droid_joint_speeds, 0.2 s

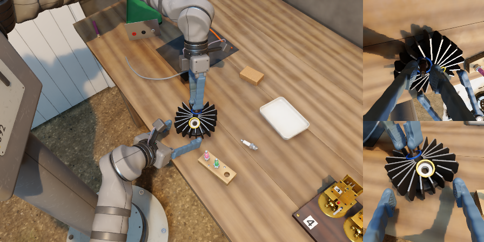R joints 33 30 -74 122 26 -63 -124, 437 77 34, 53 62 -57, 76 -65 0, 96. L joints 65 48 -75 102 -116 92 -145, 491 164 67, -10 -36 -93, 25 -91 33, 20. Camera 498 -369 768, -7 56 -83, 99 -6 -12

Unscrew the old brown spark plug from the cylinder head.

[0.02, -0.06, -0.01, -0.11, -0.02, 0.05, -0.02, 0.23, -0.01, -0.01, 0.00, 0.00, -0.01, -0.01, 0.01, 0.84]
